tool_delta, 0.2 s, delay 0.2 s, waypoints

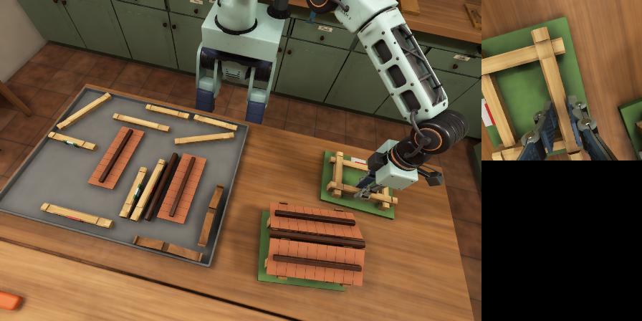R 392 610 265, 1 100 0, -25 1 -97, 19. Base. Camera 671, 7 87 49, 100 -8 0

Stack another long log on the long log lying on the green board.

R500500500499499499481 B500500500
